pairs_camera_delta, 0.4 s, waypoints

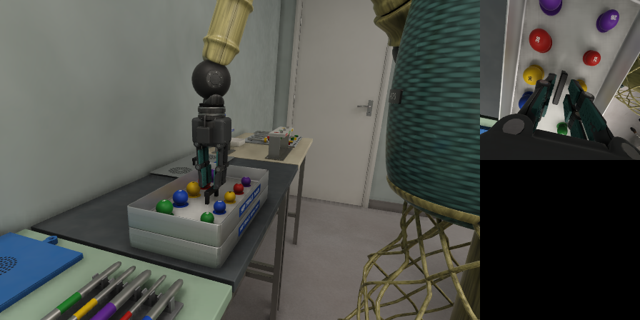R -67 44 674, -1 97 25, 95 9 -31, 26. Base. Camera 320, 4 -97 -25

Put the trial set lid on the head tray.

position x=-17 y=-47 z=+67 rotation rx=-0.1 ry=+0.0 rz=+0.0 grip=+3 | base forward=+0 left=+0 turn_left=+0.0
